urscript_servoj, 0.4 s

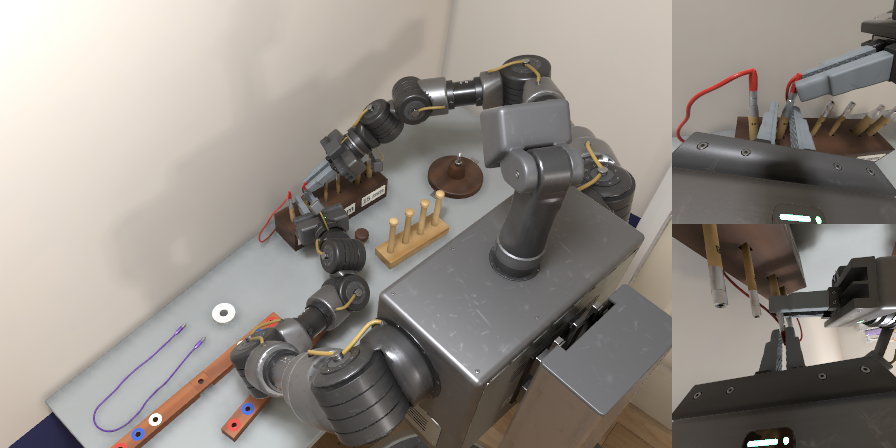R joints 78 39 -93 94 -28 11 71, 606 -89 153, 23 79 -57, -96 28 0, 7. L joints 42 3 -90 87 58 -46 -155, 609 -74 107, 94 -28 -18, -28 -96 0, 17. Torso joints 744. Base. Camera -201 540 1246, 48 -42 -77, -65 -76 1
servoj([1.3698, 0.6873, -1.6299, 1.6358, -0.4950, 0.1860, 1.2307]) # right
rq_move(238) # right
servoj([0.7262, 0.0593, -1.5679, 1.5164, 1.0143, -0.8078, -2.6990]) # left
rq_move(215) # left
set_torso([0.744])
set_base([0.000, 0.000, 0.0000])

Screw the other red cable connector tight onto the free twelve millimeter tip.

servoj([1.3709, 0.6860, -1.6306, 1.6326, -0.4974, 0.1875, 1.2305]) # right
rq_move(255) # right
servoj([0.7633, 0.0266, -1.5070, 1.4001, 0.8681, -0.7827, -2.5819]) # left
rq_move(216) # left
set_base([0.000, 0.000, 0.0004])
